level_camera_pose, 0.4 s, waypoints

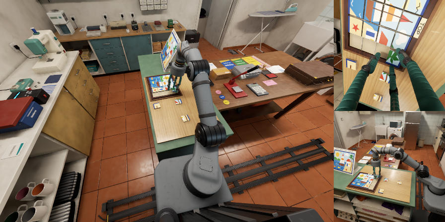R 48 588 681, -17 98 -5, 26 9 96, 57. Base. Head -10 52. Camera 647, 0 79 61, 100 0 0
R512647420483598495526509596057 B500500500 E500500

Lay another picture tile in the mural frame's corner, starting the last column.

R512648420482598496526508596051
